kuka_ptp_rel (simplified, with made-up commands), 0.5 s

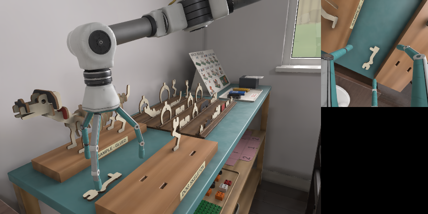R joints 75 13 -90 53 -100 79 72, 633 -7 56, 0 0 -100, -86 51 0, 155, tips 0 -83 199, 73 42 200, -73 42 200. Torso joints 455. Base. Camera 471 459 342, 6 -95 -29, -100 -4 -5

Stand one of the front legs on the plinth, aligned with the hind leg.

GRIP(115.1)
SET_thumb({thumb_x 0.0, thumb_y 21.3, thumb_z 0.1})
SET_index({index_x -16.2, index_y -9.5, index_z 0.1})
SET_middle({middle_x 17.1, middle_y -9.9, middle_z 0.1})
